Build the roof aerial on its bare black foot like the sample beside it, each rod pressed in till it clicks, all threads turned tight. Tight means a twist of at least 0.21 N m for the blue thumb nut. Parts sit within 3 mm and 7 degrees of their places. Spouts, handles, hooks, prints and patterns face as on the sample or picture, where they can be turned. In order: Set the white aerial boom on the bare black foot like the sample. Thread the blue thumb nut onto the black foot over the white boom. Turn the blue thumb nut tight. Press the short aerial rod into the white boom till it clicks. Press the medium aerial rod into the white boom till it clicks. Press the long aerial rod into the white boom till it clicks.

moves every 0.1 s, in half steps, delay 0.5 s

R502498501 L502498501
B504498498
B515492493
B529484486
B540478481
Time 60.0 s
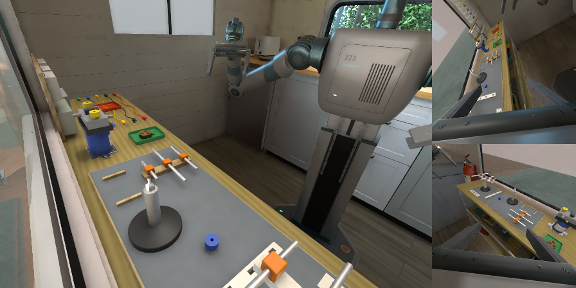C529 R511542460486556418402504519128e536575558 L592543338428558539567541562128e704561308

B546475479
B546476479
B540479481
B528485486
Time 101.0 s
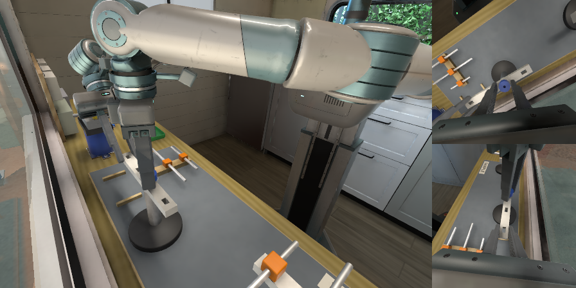C529 R450573357541577452424501435024e455521469 L468570335500600500538500407039e554509333

L504496501500370500500
L504496501499370502500
L506498500499370502500
L506498500499368502500
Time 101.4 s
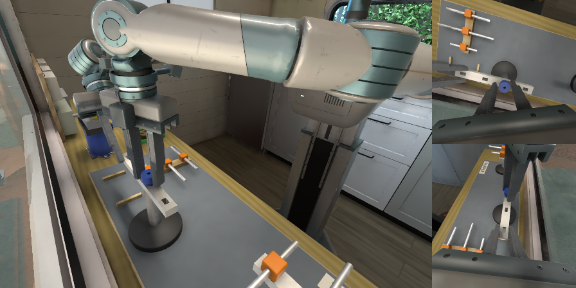C529 R450573357541577452424501435024e455521469 L468570335500600500589500455039e554509333

L506498500500368500500
L504498501500370500500
L504498501500370500500
L504498499499370502500
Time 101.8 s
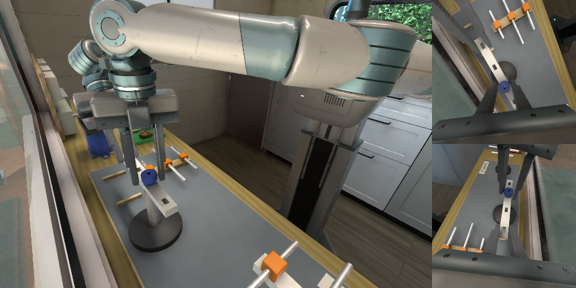C529 R450573357541577452424501435024e455521469 L468570335501600500590500544039e554508333

L504498499499370502500
L506498500500370500500
L506498502500370500500
L506498502500370500500
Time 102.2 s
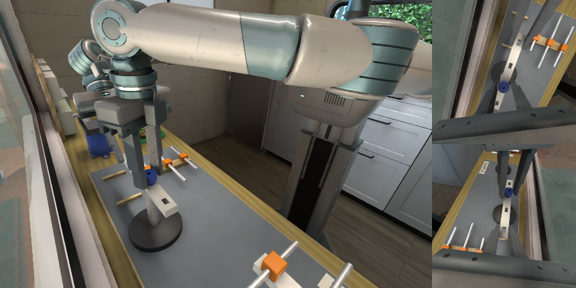C529 R450573357541577452424501435024e455521469 L468570335500600500529500596039e554508333

L504498501500370500500
L504498499500368500500
L504498499500368500500
L506498500500370500500
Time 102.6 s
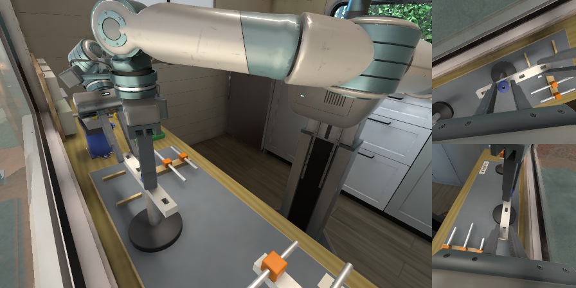C529 R450573357541577452424501435024e455521469 L468570335500600500450500587039e554507333

L506498500500370500500
L506498502500370500500
L504498501500370500500
L504498501500384500461
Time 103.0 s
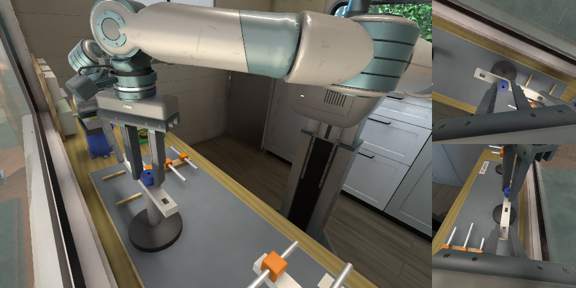C529 R450573357541577452424501435024e455521469 L468570335500600500405500532039e554507333

L504498499500460500500
L506498502500546500500
L506498502500608500500
L506498500500626500500
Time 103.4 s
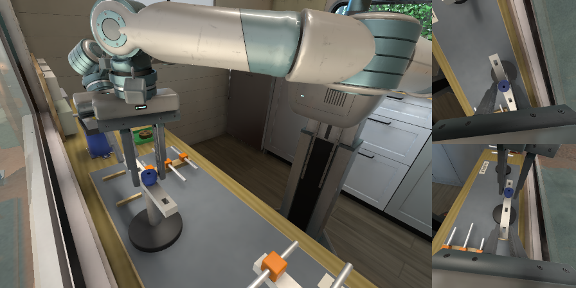C529 R450573357541577452424501435024e455521469 L468570335500600500417500444039e554506333

L504498499500630500500
L504498499499630502500
L504498499499630502500
L503498499500630500500
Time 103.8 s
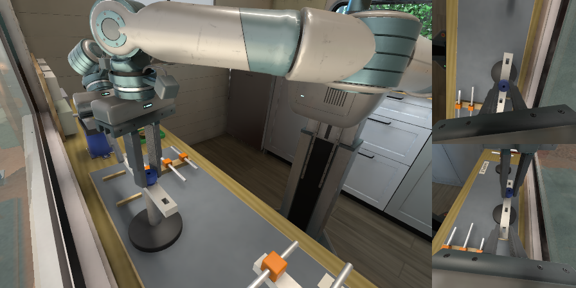C529 R450573357541577452424501435024e455521469 L468570335500600500440500420028e554506333

L503498499500630500500
L502498501499630502500
L502498501501630503500
L500498500501632503500
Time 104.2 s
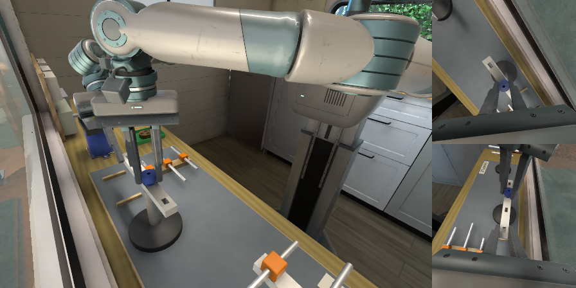C529 R450573357541577452424501436024e455521469 L469570335501600500403501478028e554507333

L500498500502632501500
L499498502500630500500
L499498502501630503500
L501498503501630503500
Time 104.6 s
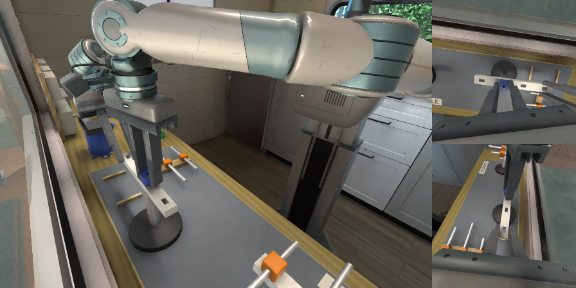C529 R450573357541577452423501436024e455521469 L469570335501600500423501564028e554507333

L501498503502632501500
L501498504502632501500
L500498506502630501500
L500498506502630501500
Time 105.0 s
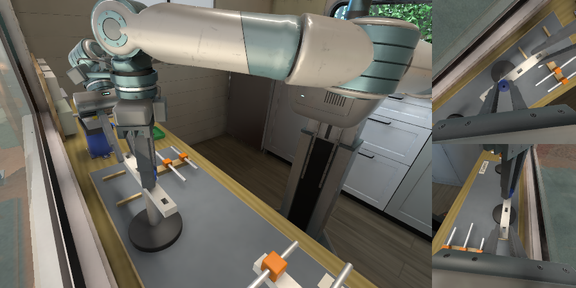C529 R450573357541577452423501436024e455521469 L469570335501600500495500600028e554508333

L502498507502630501500
L502498507502632501500
L502498507502632501500
L502498507500632500500
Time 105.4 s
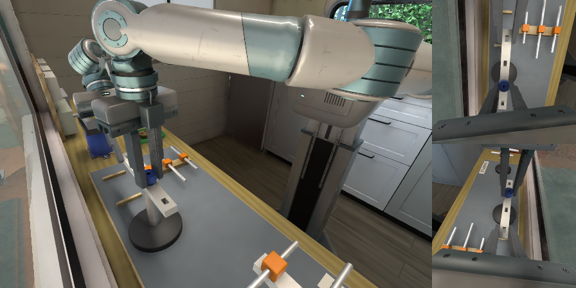C529 R450573357541577452424501436024e455521469 L469570335500600500569500572028e554508332

L504498508500630500500
L504498506500630500500
L504498506500630500500
L504498506501624498500
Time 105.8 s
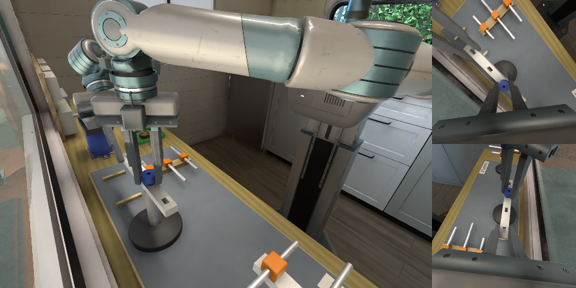C529 R450573357541577452424501435024e455521469 L469570334500600500600500499028e554509332

L504498506500586500500
L505498504500542500500
hold
R504498501500500500500
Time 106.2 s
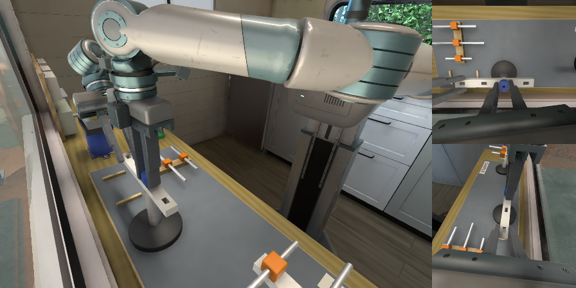C529 R450573357542577452424501435024e455521469 L468570335500600500567500426028e554509332

hold
L505498504500492500511
L505498504500454500500
L505498504500412500500
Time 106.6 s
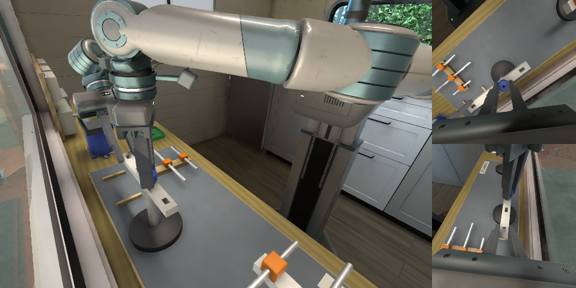C529 R450573357541577452424501435024e455521469 L468570335500600500516500401028e554509332

L506498502500382500500
L504498499500372500500
L504498499500370500500
L504496501500370500500
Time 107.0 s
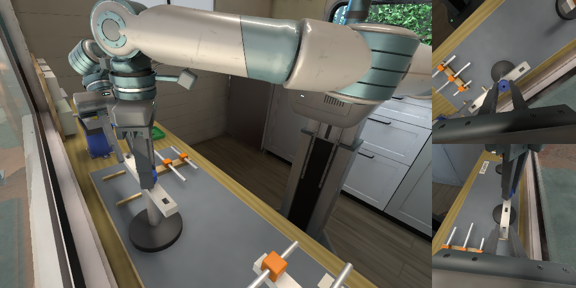C529 R450573357541577452424500435024e455521469 L468570335500600500518500402039e554509333

L506496502500370500500
L506498502500370500500
L504498499499370502500
L504498499499370502500
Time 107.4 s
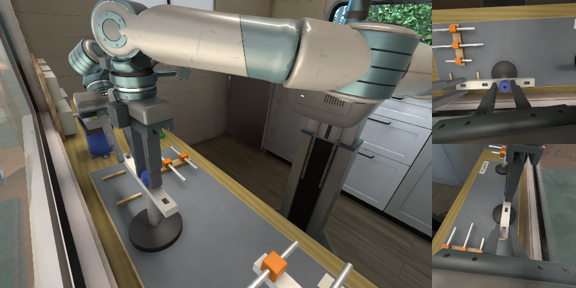C529 R450573357541577452424501435024e455521469 L468570335500600500578500438039e554509333

L504498499499370502500
L506498502500370500500
L504498501500370500500
L504498501500370500500
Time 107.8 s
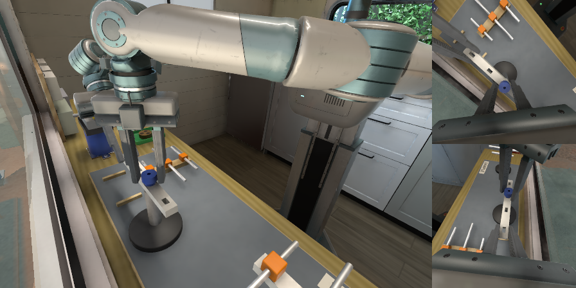C529 R450573357541577452424501435024e455521469 L468570335501600500600499504039e554508333

L504498501499370502500
L506496500499370502500
L506496500500370500500
L504498499500370500500
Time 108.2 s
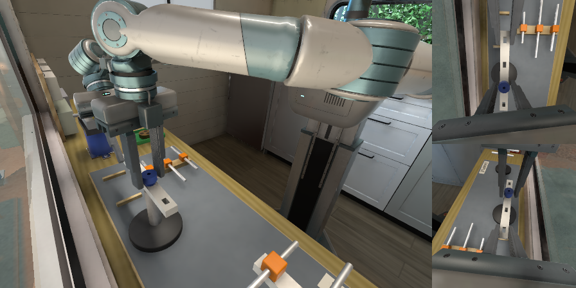C529 R450573357541577452424501435024e455521469 L468570335500600500557500582039e554508333

L504498501500370500500
L504498501500370500500
L506498502500368500500
L506498502500368500500
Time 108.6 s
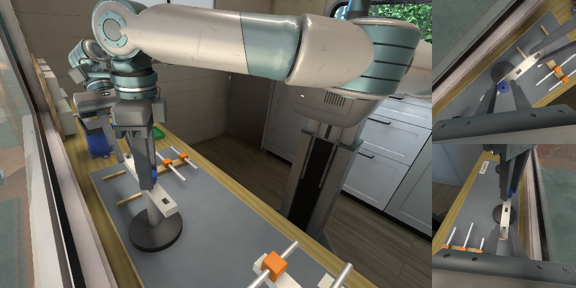C529 R450573357541577452424501435024e455521469 L468570335500600500479500598039e554508333

L504498499500370500500
L504498499500370500500
L504498501500370500500
L506498502500370500500
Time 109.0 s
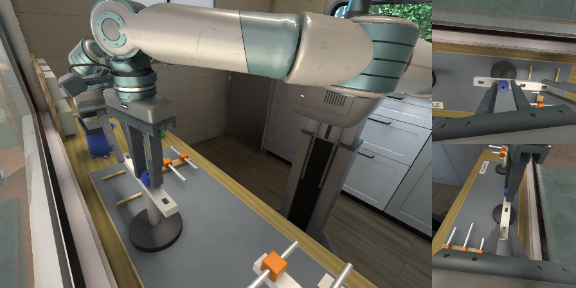C529 R450573357541577452424501435024e455521469 L468570335500600500420500560039e554507333

L504498501500370500500
L504498499500384500461
L504498501500460500500
L506498502500548500500
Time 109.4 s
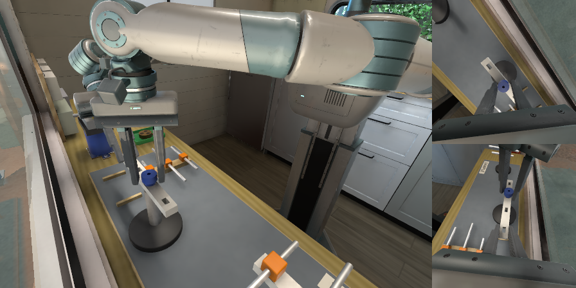C529 R450573357541577452424501435024e455521469 L468570335500600500404500472039e554507333

L506498502500608500500
L506498500500626500500
L504498499500630500500
R504498499 L504498499499630502500
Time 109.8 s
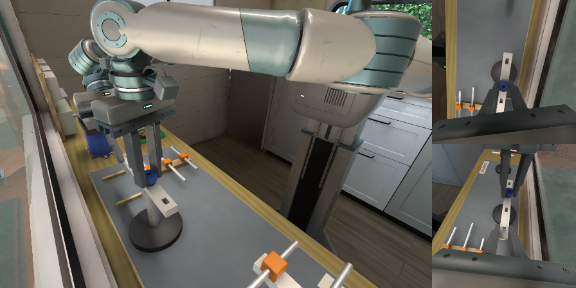C529 R450573357541577452424501435024e455521469 L468570335500600500449500414028e554506333

L503498499499630502500
L503498499499630502500
L503498499499630502500
L501498498499626502500
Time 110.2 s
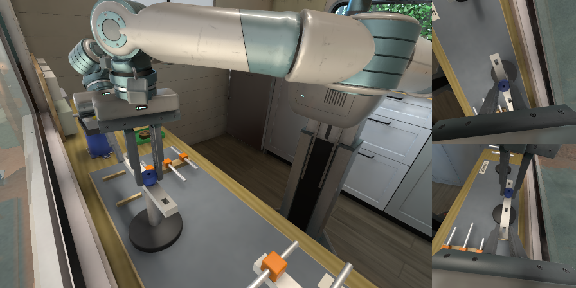C529 R450573357541578452424500436024e455521469 L468570335500600500409501459028e554506333

L500498500499602502500
R502498501500500500500 L504498501500482500500
L504498501500448500500
hold
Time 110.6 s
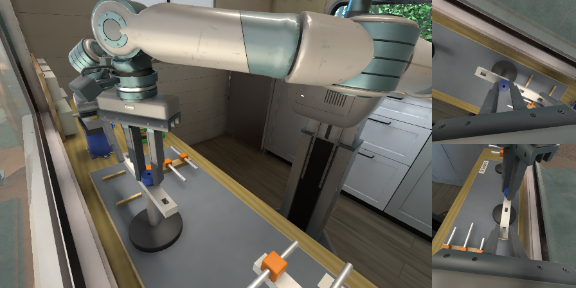C529 R450573357541578452423500436024e455521469 L469570335501600500404501529028e554507333

R504498499
hold
L504498499500498500500
L504498499500514500500
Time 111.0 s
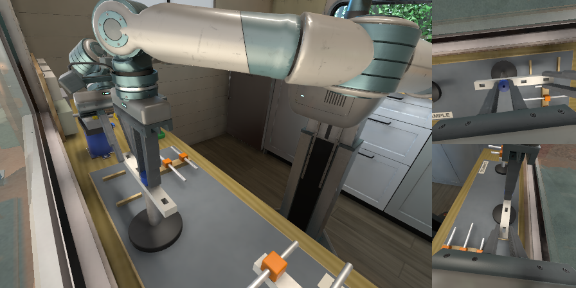C529 R450573358541578452423501436024e455521469 L469570335501600499433501574028e554507333

L504498499500530500500
L504498501500544500500
L504498501500548500500
L504498501500550500500
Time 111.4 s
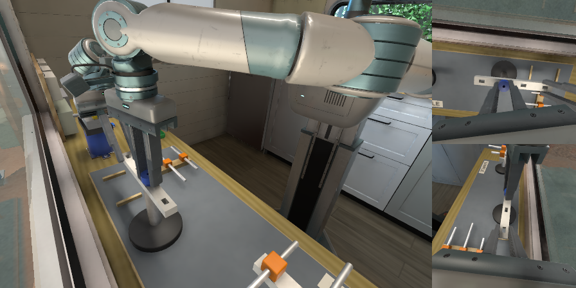C529 R450573357541578452423501436024e455521469 L469570335500600500419501558028e554507333

L504498501500548500500
L504498501500534500500
hold
hold
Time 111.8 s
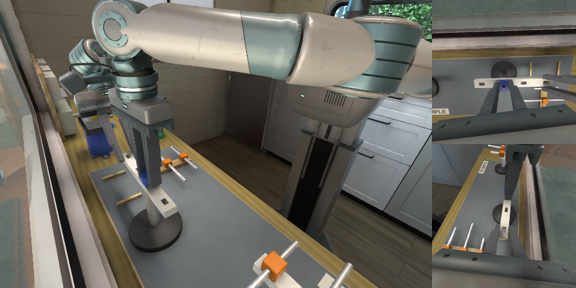C529 R450573357541578452423501436024e455521469 L469570335500600500430500571028e554507333

hold
R502498501500500500500
hold
hold
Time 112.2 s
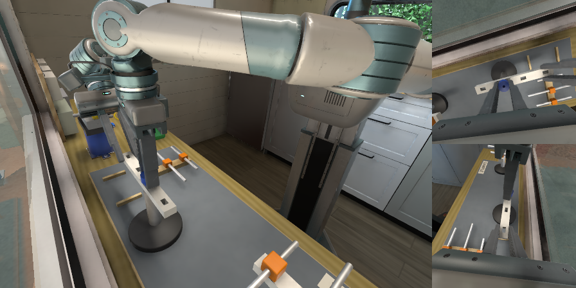C529 R450573357540578452423501437024e455521469 L469570335501600500448501585028e554507333

hold
R503498499500500500513 L503498503500504500511
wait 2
L507498498
R504496501 L507498498500498500500
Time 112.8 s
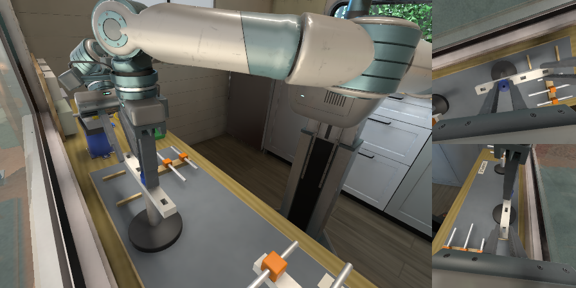C529 R450573358540578451422501437024e455521470 L469570335501600500449501586028e554507333

R498494508500498500500 L506498500500476500500
R490494518 L504498501500448500500
R481486527501498503500 L504498501500428500500
R478478535 L504498501499422502500
